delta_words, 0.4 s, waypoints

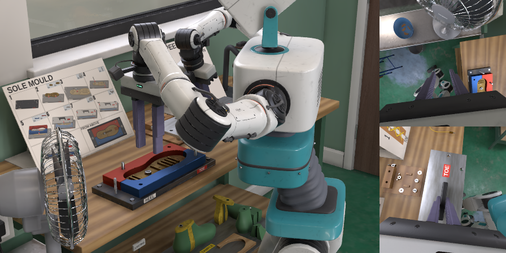R 45 714 1911, 23 94 25, 76 0 -65, 16. L -102 598 1353, 0 100 0, -76 0 65, 45. Base. Camera 887, 0 38 93, 100 1 0

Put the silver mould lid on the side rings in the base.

R left 82 down 16 near 141 ccw 1 close 16 L right 1 down 1 near 1 tipaway 0 B500500500
